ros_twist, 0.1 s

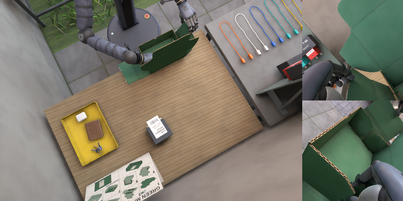R 555 -108 20, 21 4 -98, -1 100 4, 0, tips 20 42 123, 21 55 126, 4 49 123, -12 45 120, -27 48 109. L 501 172 136, 51 0 -86, -86 1 -51, 76, tips 12 1 124, 21 -91 125, 4 -91 125, -13 -91 122, -27 -92 108. Base. Camera 927 -303 1174, -14 7 -99, 48 88 0

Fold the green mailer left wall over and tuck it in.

right_twist: {linear: {x: -0.004, y: 0.012, z: -0.037}, angular: {x: 0.00, y: 0.00, z: 0.00}}
right_gripper: {position: 0.000}
right_thumb: {thumb_x: 0.000, thumb_y: 0.000, thumb_z: 0.000}
right_index: {index_x: 0.000, index_y: 0.000, index_z: 0.000}
right_middle: {middle_x: 0.000, middle_y: 0.000, middle_z: 0.000}
right_ring: {ring_x: 0.000, ring_y: 0.000, ring_z: 0.000}
right_little: {little_x: 0.000, little_y: 0.000, little_z: 0.000}
left_twist: {linear: {x: 0.003, y: -0.013, z: -0.184}, angular: {x: -0.03, y: -0.02, z: -0.27}}
left_gripper: {position: 0.073}
left_thumb: {thumb_x: 0.017, thumb_y: -0.007, thumb_z: 0.003}
left_index: {index_x: 0.000, index_y: 0.000, index_z: 0.000}
left_middle: {middle_x: 0.000, middle_y: 0.000, middle_z: 0.000}
left_ring: {ring_x: 0.000, ring_y: 0.000, ring_z: 0.000}
left_little: {little_x: 0.000, little_y: 0.000, little_z: 0.000}
cmd_vel: {linear: {x: 0.000, y: 0.000}, angular: {z: 0.00}}
